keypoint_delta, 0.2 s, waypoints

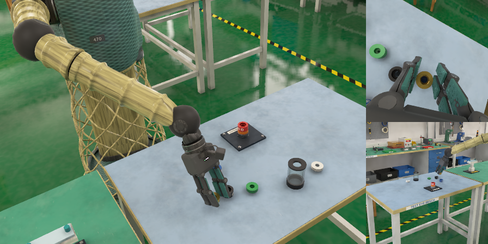R 19 790 731, 31 89 -34, -74 0 -68, 35. Base. Camera 852, -6 59 81, 100 9 0

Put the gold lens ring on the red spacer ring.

R521482540496500498512500508 B500500500
